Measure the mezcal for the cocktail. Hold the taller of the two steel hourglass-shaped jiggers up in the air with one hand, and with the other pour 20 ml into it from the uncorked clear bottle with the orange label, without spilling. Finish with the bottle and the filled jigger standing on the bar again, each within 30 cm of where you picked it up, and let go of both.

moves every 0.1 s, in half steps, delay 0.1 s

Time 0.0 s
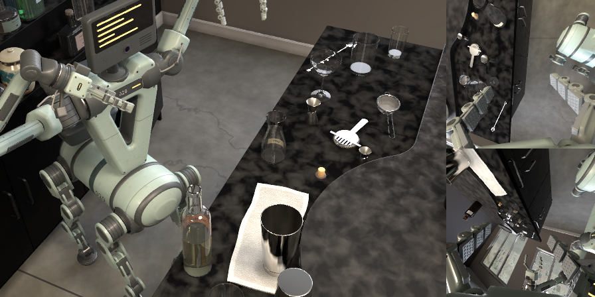C541 R436710535574561527447530579116e341741514 L514711644519595474403522511116e479704724

hold
R501504496496498501500 L504504497500498500500
R507508491490498500500 L507508495498494498500
R511514484486496498500 L513514492495490497500
R515518479479494497500 L516518489493488495500
R519524470471492499500 L524524484489484494500
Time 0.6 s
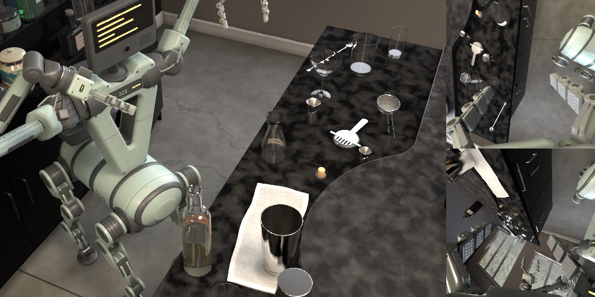C541 R438712531574563522445539574116e342742513 L516714642523593473403525504116e480705725

R524530462461488498500 L531532479487478494500
R531536454455484497500 L535536478485474492500
R532540448451482498500 L536536476485474492500
R532540446447482501500 L535536476483474493500
R533538446446482503500 L535536476483474493500
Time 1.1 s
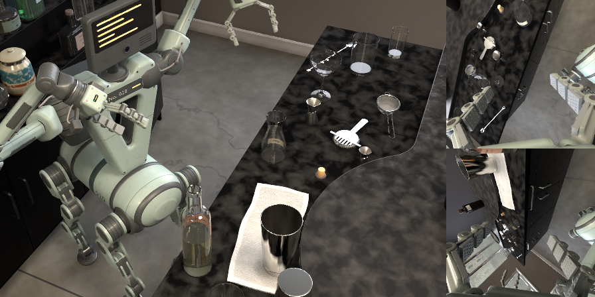C541 R446721520573568507437563546116e344743512 L525722636534588468406529480116e480708728

R534536448448480505500 L535534476483474493500
R532534448448480505500e510502496 L533534476481474495460
R530532446448480507500e508504497 L533534476481476495460
R528530449449480509500e510502496 L533534478481476495460
R530530448449480511500 L533534478479476495500
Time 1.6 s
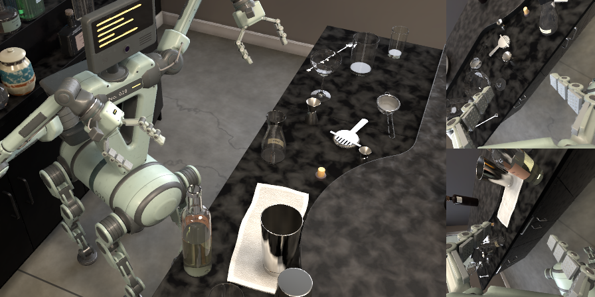C541 R455732504570570485429570494116e349745510 L535733629549579463418528450111e481710729

R530526448447480511500 L531532477479476493461
R530526448447480513500 L529532477479476493500
R528524449450482515500 L529532479479476495500
R526522449450482515500 L529530479477478496500
R526520451450482516500 L529530479477478496500
